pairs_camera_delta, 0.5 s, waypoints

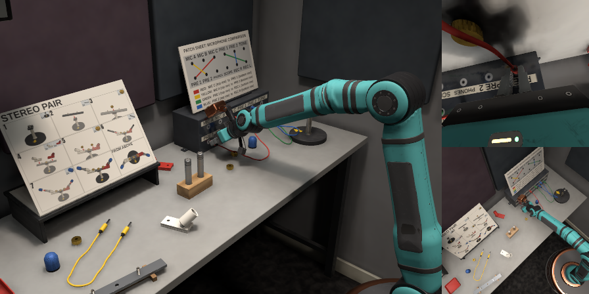R -25 -21 1705, -59 32 74, -66 34 -67, 13. Base. Camera 790, 0 -90 -45

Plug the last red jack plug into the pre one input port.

position x=-12 y=-5 z=+9 rotation rx=+0.4 ry=-0.2 rz=+0.4 grip=-13 | base forward=+0 left=+0 turn_left=+0.0
